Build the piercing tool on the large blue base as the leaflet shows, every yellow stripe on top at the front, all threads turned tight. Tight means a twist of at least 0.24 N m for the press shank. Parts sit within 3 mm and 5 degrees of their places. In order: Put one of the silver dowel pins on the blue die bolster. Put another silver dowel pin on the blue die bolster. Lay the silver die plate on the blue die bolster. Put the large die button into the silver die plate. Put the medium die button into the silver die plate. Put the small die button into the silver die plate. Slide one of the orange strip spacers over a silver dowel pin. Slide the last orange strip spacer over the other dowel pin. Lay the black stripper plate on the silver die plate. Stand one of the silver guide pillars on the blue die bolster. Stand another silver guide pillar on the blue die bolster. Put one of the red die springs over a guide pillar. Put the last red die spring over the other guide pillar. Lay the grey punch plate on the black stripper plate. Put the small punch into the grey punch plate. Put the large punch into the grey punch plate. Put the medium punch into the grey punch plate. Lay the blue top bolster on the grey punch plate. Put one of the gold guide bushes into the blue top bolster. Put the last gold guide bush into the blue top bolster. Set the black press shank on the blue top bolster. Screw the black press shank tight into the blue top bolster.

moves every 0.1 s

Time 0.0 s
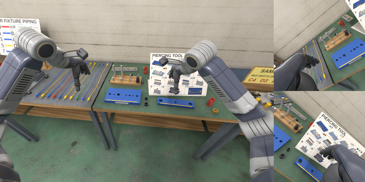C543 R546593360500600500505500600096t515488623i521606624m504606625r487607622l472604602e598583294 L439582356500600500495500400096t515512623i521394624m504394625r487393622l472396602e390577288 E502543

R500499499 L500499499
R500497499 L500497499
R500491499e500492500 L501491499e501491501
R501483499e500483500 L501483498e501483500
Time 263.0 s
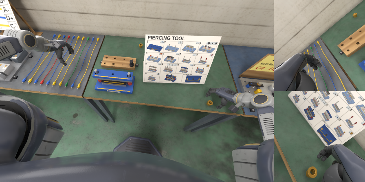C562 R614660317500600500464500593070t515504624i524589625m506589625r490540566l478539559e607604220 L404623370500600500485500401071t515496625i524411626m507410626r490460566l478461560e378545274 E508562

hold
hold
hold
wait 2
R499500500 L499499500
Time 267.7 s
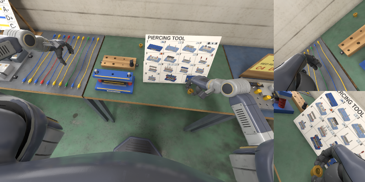C562 R574645329500600500464500593023t515526624i524563625m506564625r490542556l478542551e607607232 L403623370500600500485500401071t515496625i524411626m507410626r490460566l478461560e378545274 E508562

R445483514
R446483514
R446484514
R445484514e487498551
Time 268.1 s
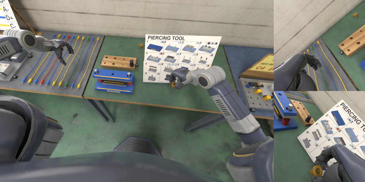C562 R550638336500600500464500593023t515526624i524563625m506564625r490543556l478542551e604609251 L403623370500600500485500401071t515496625i524411626m507410626r490460566l478461560e378545274 E508562

R445484514e484493554
R446484514e480491554
R446484513e475489552
R446483513t500516496e470486550
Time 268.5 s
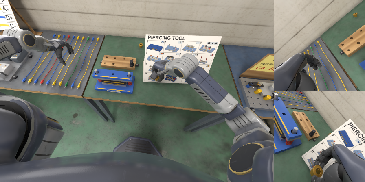C562 R526631342500600500464500593023t515526624i524563625m506564625r490543556l478542551e596605274 L403623370500600500485500401071t515496625i524411626m507410626r490460566l478461560e378545274 E508562

R445483513e466484547
R446484513e462482543
R448487513e460482537
R451491512e461484530
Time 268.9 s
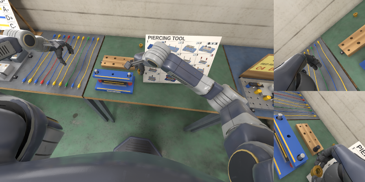C562 R502625349500600500464500593023t515526624i524562625m506564625r490543556l478542551e580597293 L404623370500600500485500401071t515496625i524411626m507410626r490460566l478461560e378545273 E508562

R463501508
R476510505
R489513502
R498511499
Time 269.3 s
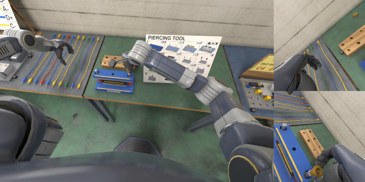C562 R490627353500600500464500593023t515526624i524562625m506564625r490543556l478542551e571596298 L404623370500600500485500401071t515496625i524411626m507410626r490460566l478461560e379545273 E508562

R501506499
R501502499500500500500
hold
hold
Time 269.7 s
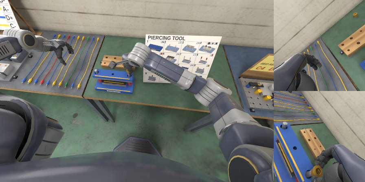C562 R489629353500600500464500593023t515526624i524562625m506564625r490543556l478542551e570596298 L404623370500600500485500401071t515496625i524411626m507410626r490460566l478461560e378545273 E508562

R500501499
R500504500
R500506500
R500505499
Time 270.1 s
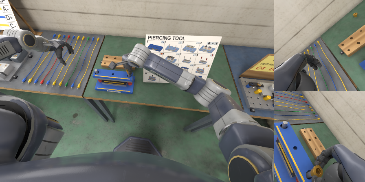C562 R489631353500600500464500593023t515526624i524562625m506564625r490543556l478542551e570597297 L404623370500600500485500401071t515496625i524411626m507410626r490460566l478461560e378545273 E508562

R500504498
R501503499
R501501499
hold
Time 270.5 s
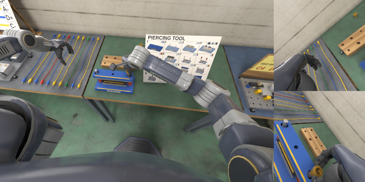C562 R489633353500600500464500593023t515526624i524562625m506564625r490543556l478542551e570598297 L404623370500600500485500401071t515496625i524411626m507410626r490460566l478461560e378545273 E508562

hold
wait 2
R502499498i498492498
hold
hold
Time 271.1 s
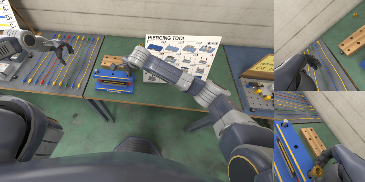C562 R489633353500600500464500593023t515526624i524562625m506564625r490543556l478542551e570598297 L404623370500600500485500401071t515496625i524411626m507410626r490460566l478461560e378545273 E508562

hold
R501502499
R501506499
R501510499
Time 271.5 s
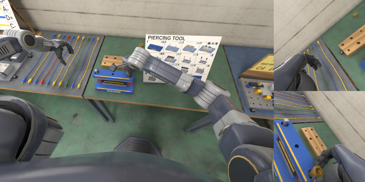C562 R489635353500600500464500593023t515525624i524562625m506564625r490543556l478542551e570599296 L404623370500600500485500401071t515496625i524411626m507410626r490460566l478461560e378545273 E508562

R501511498
R501510498
R501508499
R501507499
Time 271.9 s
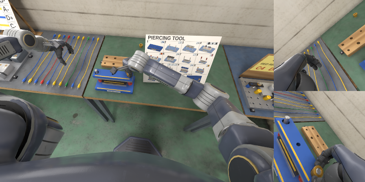C562 R489638353499600501464499593022t515525624i523562625m506564625r490543556l478542551e570600295 L404623370500600500485500401071t515496625i524411626m507410626r490460566l478461560e378545274 E508562

R502508499
hold
hold
Rt500513497i499494498m500492498
